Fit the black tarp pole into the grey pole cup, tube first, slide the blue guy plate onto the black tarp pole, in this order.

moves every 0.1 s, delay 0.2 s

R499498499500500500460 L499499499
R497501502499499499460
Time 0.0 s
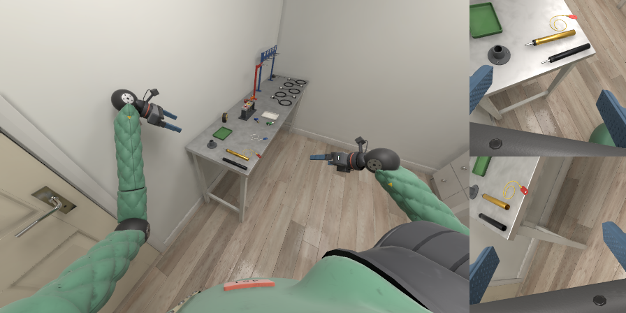C545 R603631377459566563589543513110e672631230 L438608414568567529542497409110e410654304

R493505507498497497460
R486511515496494494460
R479516523494491491468
R476519529492490490500
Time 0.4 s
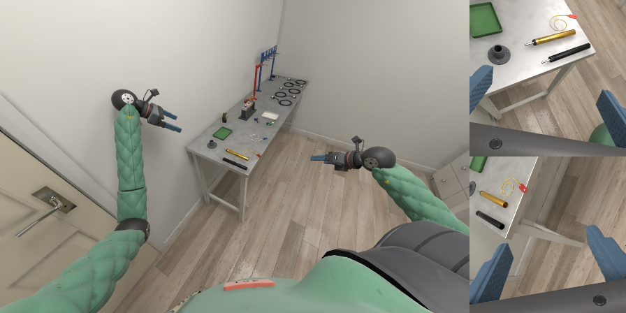C545 R601633379459568560590541515070e673630233 L438608414568567529542497409110e410654304

R474521531491489489500 L499498498
R476519527492490489500e519457576
R481513520494492491500
R485509514496493494500e505470550
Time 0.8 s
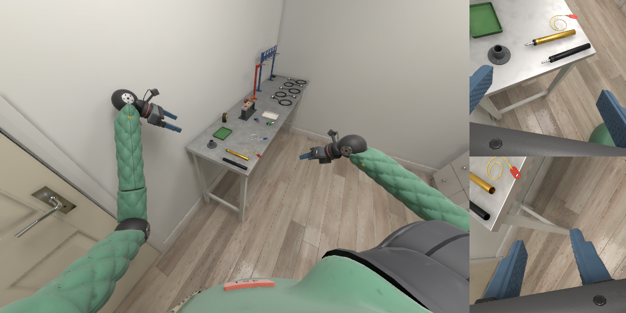C545 R591642391462580546592530524046e682618258 L438608414568567529542497409110e410654304

R486508512496494495500e505467546
R487508512496495495500e502468546 L500498498
R488507513496495495500e495487540
R487507513496494495500
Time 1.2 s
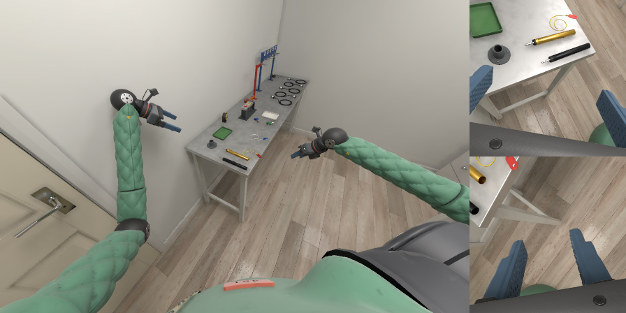C545 R584647398466586537592523531046e686603280 L438608413568567529542497409110e410654304

R486507512496494495500 L499499499
R485507511496495495500
R483508512496495494500
R479509515495493493500
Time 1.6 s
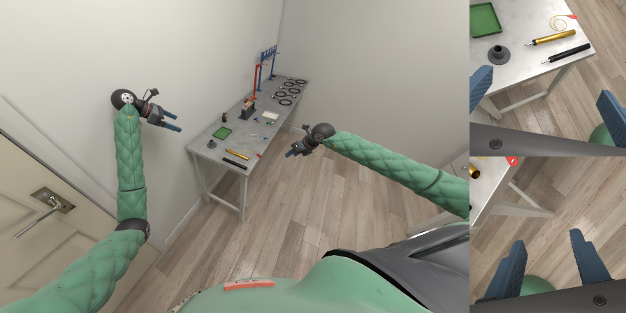C545 R579651404470591528591518537046e681604295 L438608414568567529542497409110e410654303

R476509518494492492500
R471510519493491491500
R466510520493490489500
R460509520492488488500
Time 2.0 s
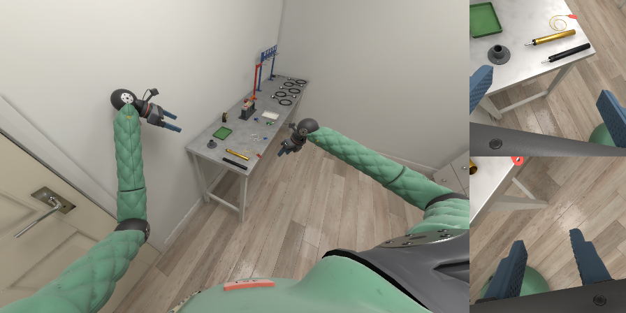C545 R571655410477595519588513545046e672614306 L438608414568567529542497409110e410654303

R456507519491488488500
R454505516491488488500
R453502513491488487500
R452498509491487487500
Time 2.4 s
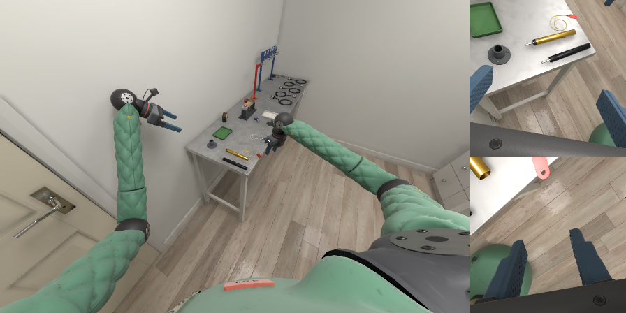C545 R555660418490599504581505558046e652624326 L438608413568567529542497409110e410654303

R452495505491488488500
R450492501491488488500
R451490499491488488500e448478547
R451489498491488488500e452461550
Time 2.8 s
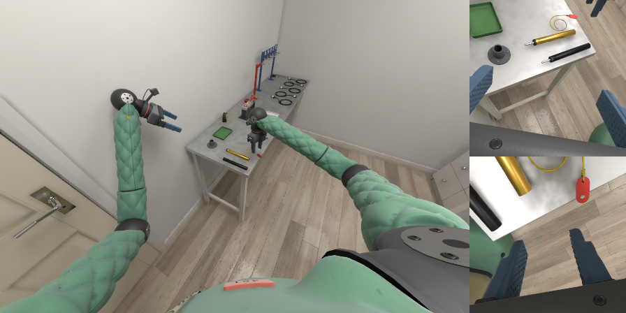C545 R536660422509599491570500571046e629626345 L439608413568567529542497409110e411654303

R453489498491488488500e452454549
R452492497492489489500e447458544
R449494497493490490500e443462538
R451499497495493493500e444468531
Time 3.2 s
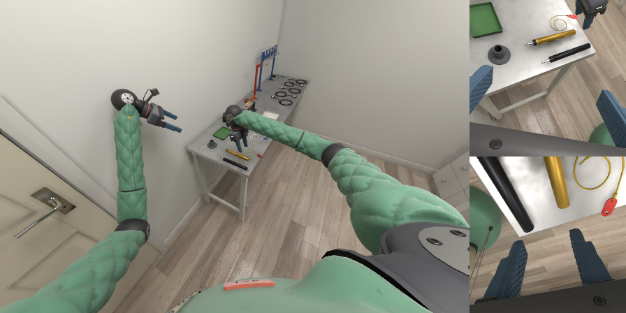C545 R516657421528594481557499582046e611614363 L439608413568567529542497409110e411654302

R461509497497496496500e456475521
R475516496e469480515
R490517496e484484509
R499513497e491488506
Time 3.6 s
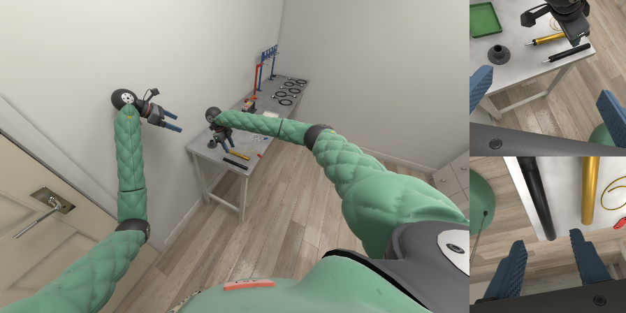C545 R499659420539590478549500587046e593600375 L439608413568567529542497409110e412654302

R502506498
hold
hold
R499499499
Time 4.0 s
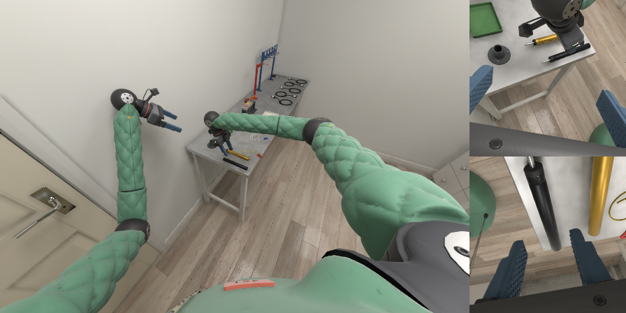C545 R498663420538590478549500587046e590594378 L439608413568567529542497409110e411654302

hold
hold
R500497498
R500497497
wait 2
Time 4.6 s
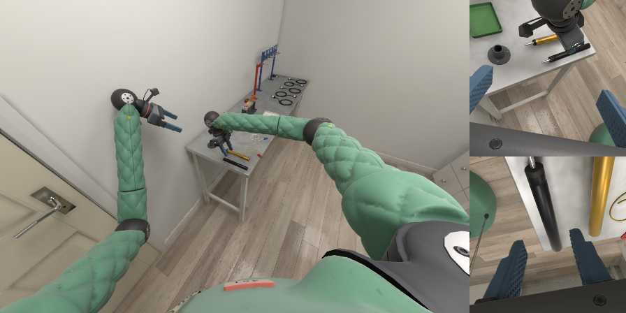C545 R498663420538590478549500587046e590594378 L439608413568567529542497409110e412654302

hold
R501504499e492500502
R502510498e492499502
R504518497e492496503
R505524496e491493504
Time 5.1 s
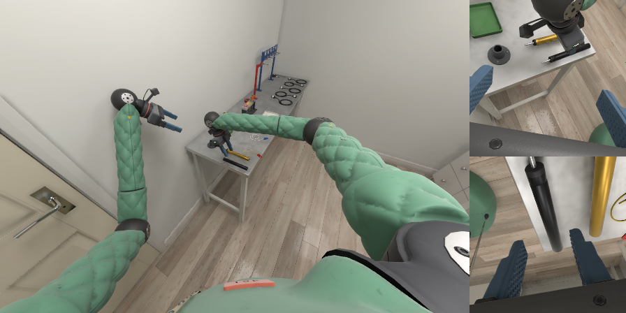C545 R498665420538590478549500587046e590594378 L439608413568567529542497409110e411654302

R506527497e491496503
R505525497e491503501
R505522496
R503517496
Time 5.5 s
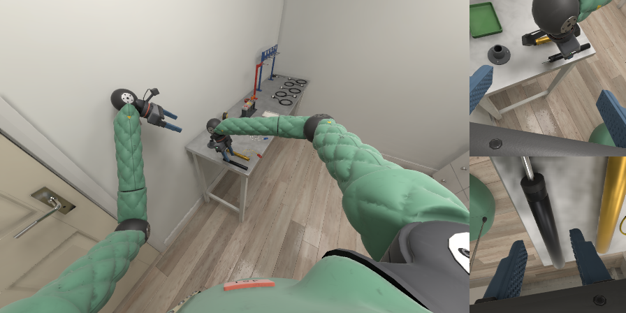C545 R501676419538590478549500587046e590591379 L439608413568567529542497409110e411654302

R502512497
R501508498
R501503499
R500500499
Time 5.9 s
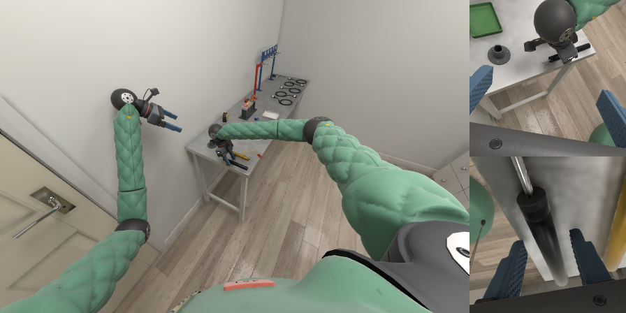C545 R502683418538590478550500587046e590593378 L439608413568567529542497409110e411654302

hold
hold
R500498498500500500460
R500498498500500500460
R500498499500500500460
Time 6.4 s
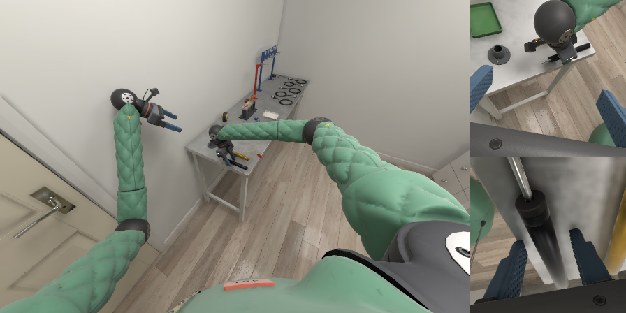C545 R502683418538590478549500587046e590594378 L439608413568567529542497409110e411654302

R500498499500500500464
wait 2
R499497499
R499489499
R499479499
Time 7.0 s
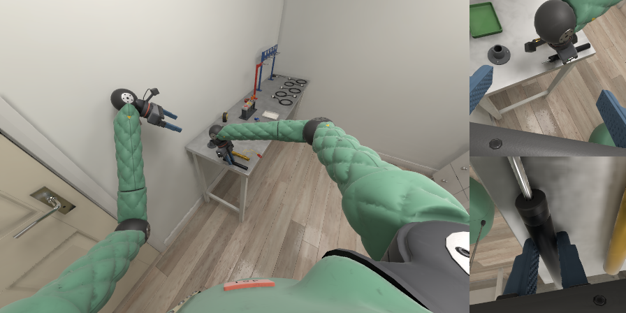C545 R502683418538590478549500587021e590594378 L439608413568567529542497409110e411654302

R499466500501500502500
R498458502503500505500
R496459504505500510500
R493465507507499514500
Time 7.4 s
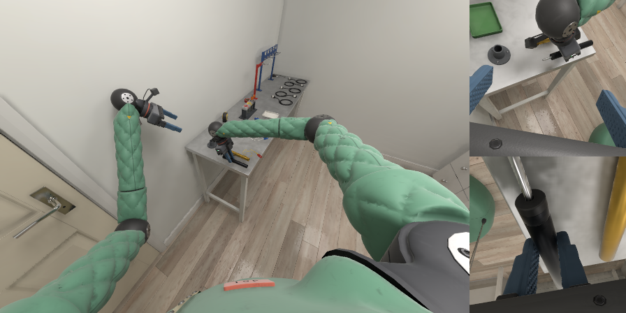C545 R502673418536591479549500587021e595588378 L439608412568567529542497409110e412654302

R492473509508499516500
R491475511509499518500
R490477513509500518500
R489477515509500517500
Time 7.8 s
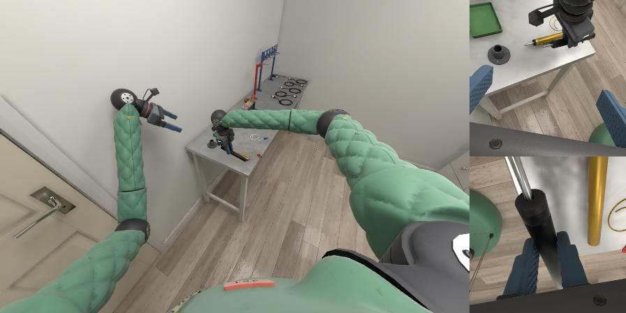C545 R499661421521597488548501588021e602585377 L439608413568567529542497409110e411654302

R487478516509499517500
R486479517509499518500
R486481519510499518500
R485481520510500518500
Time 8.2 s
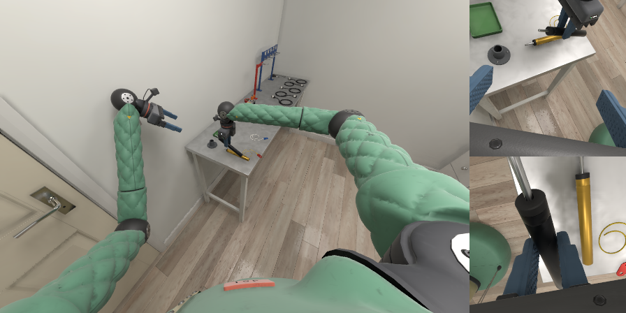C545 R494652428493600502547502588021e613584373 L439608413568567529542497409110e411654302

R485483520509499518500
R485483522509499518500
R485484522510499518500
R484485522510500518500
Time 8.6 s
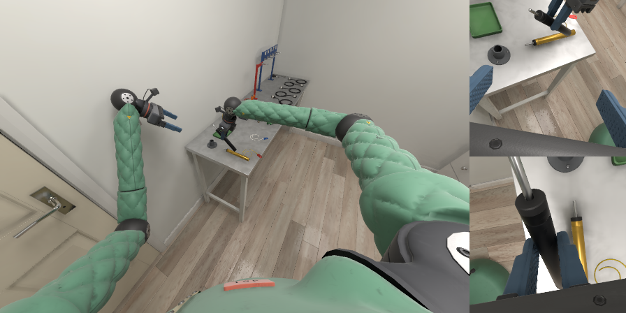C545 R488645437468594514546502589021e619587370 L439608413568567529542497409110e411654302

R484486522510500518500e499514496
R484487523509500517500
R485488524509499517500
R484490524510499518500
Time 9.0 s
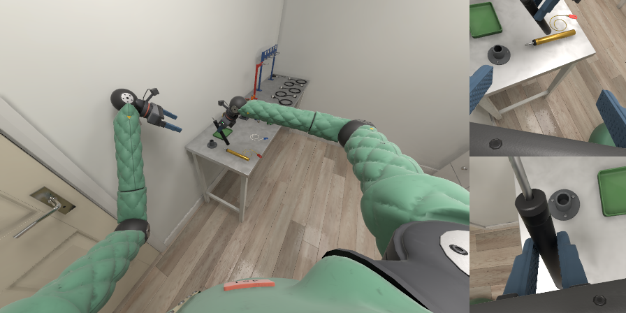C545 R482640445448582524545502589021e621591368 L439608413568567529542497409110e411654302

R485494522510499518500
R485496522509500517500
R487498519508500515500
R489499515506500512500
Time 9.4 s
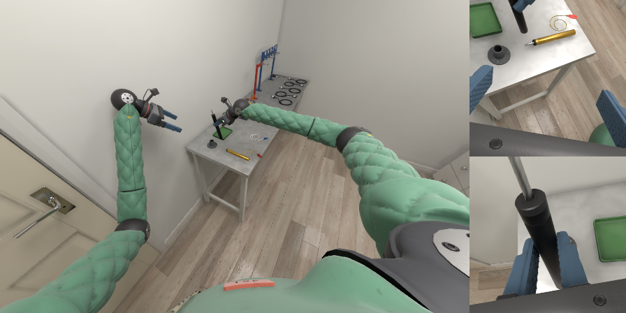C545 R476636455430563533543501590021e620598366 L439608413568567529542497409110e411654302

R493500510505500509500
R495499507504500506500
R497499502502500503500
hold
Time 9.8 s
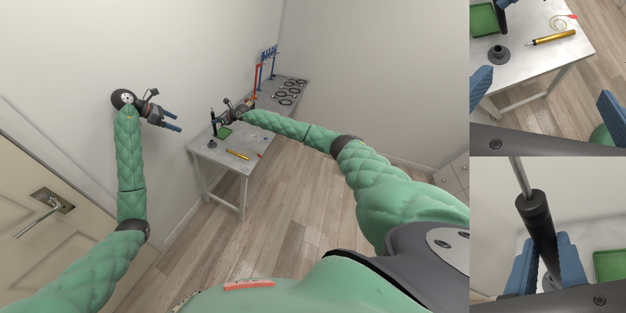C545 R472636463420547537543500591021e617605364 L439608413568567529542497409110e411654302

hold
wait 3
R498498498
R498497497
R498497497
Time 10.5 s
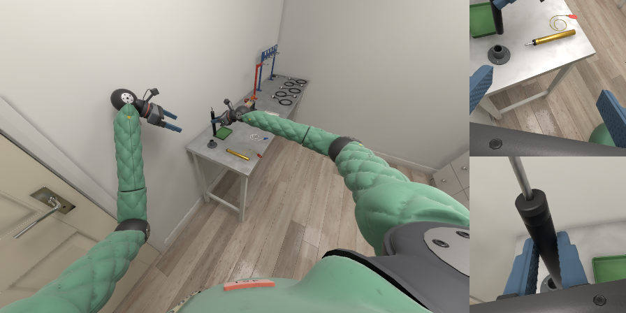C545 R472636464419544538542500591021e616607364 L439608413568567529542497409110e411654302

hold
hold
R494501497
R489505495
R485511494
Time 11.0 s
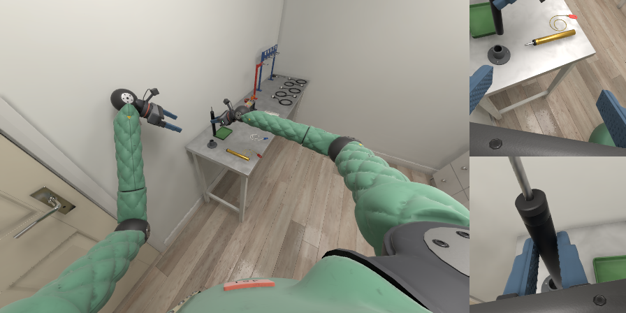C545 R471636463419544538543500591021e616607364 L439608413568567529542497409110e411654302

R485515494
R489516495
R494515496
R498512497
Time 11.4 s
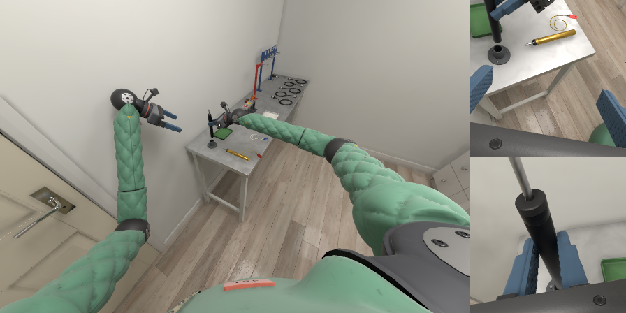C545 R466641462419544538542500591021e612609365 L439608413568567529542497409110e411654302

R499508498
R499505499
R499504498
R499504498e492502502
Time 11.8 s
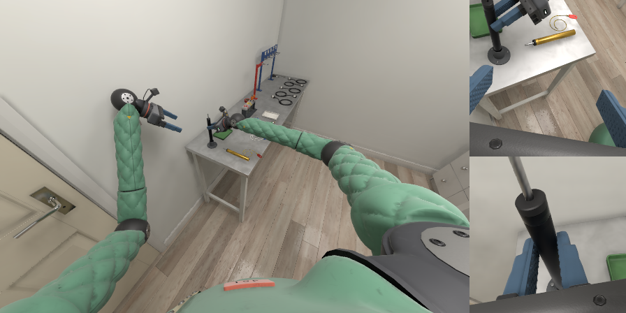C545 R465647461419544538542500591021e610612364 L439608413568567529542497409110e411654302

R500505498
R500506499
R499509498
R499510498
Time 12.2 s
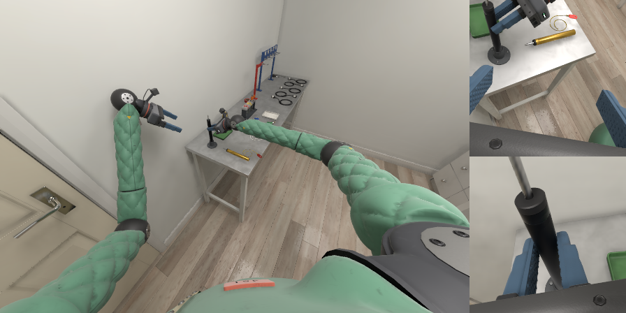C545 R465649462419544538542500591021e610612364 L439608413568567529542497409110e411654302

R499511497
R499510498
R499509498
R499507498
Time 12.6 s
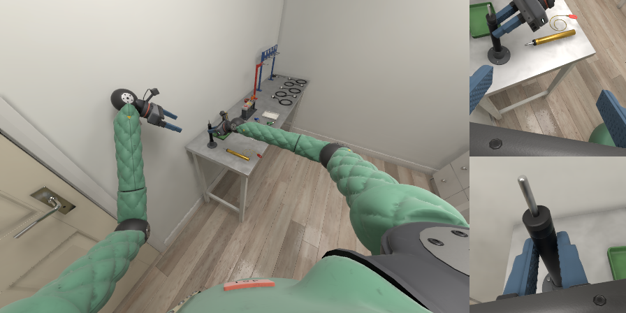C545 R465654462419544538542500591021e610614363 L439608413568567529542497409110e411654302

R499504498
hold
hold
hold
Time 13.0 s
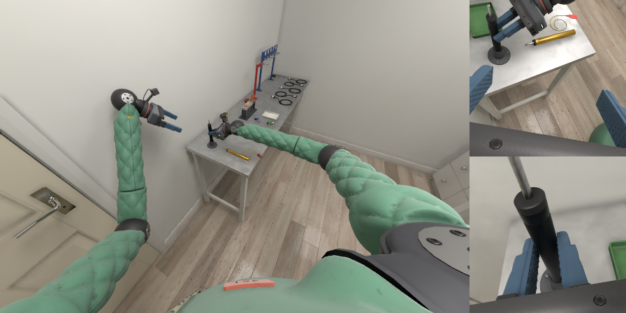C545 R465658461419544538542500591021e609616362 L439608413568567529542497409110e411654302

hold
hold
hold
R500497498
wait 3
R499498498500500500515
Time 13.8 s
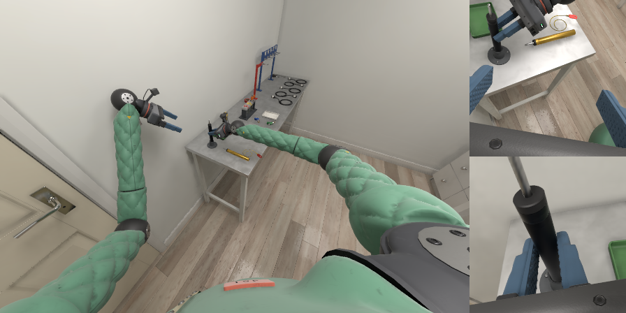C545 R465658461419544538542500591021e609616362 L439608413568567529542497409110e411654302

hold
hold
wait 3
R507495494
R517493491
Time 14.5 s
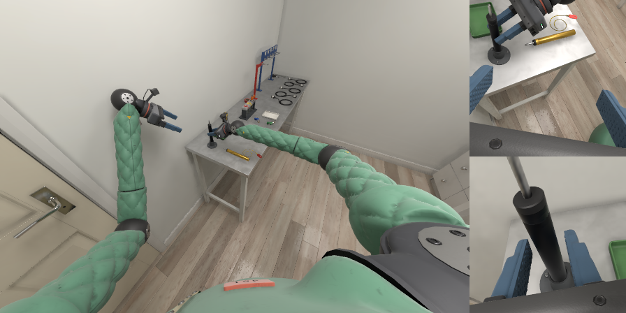C545 R465658461419544538542500591036e609616362 L439608413568567529542497409110e411654302

R531491491500499499500
R542490493500497498500
R552491498500493495500
R554494503500489491500
